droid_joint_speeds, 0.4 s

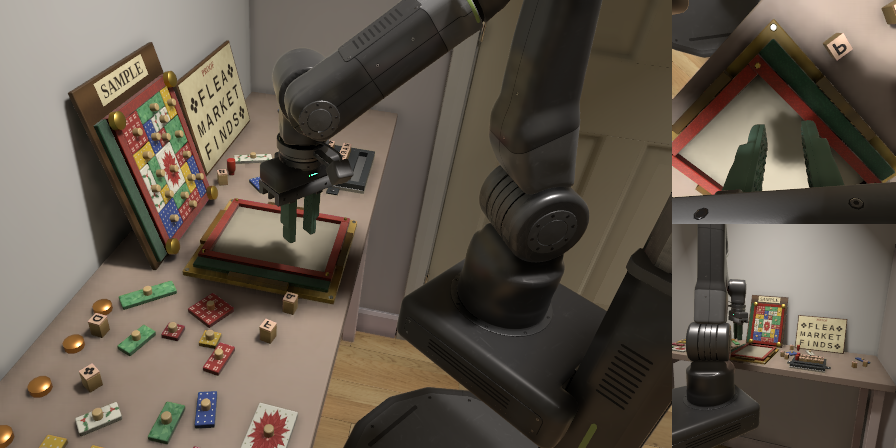R joints -60 17 111 0 52 62, 283 251 91, 0 -1 -100, 3 100 -1, 27. Torso joints 370. Camera -216 677 575, 57 -58 -58, -67 -74 7

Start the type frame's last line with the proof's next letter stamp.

[-0.60, 0.21, -0.22, 0.00, 0.00, -0.20, 0.76, 0.000]
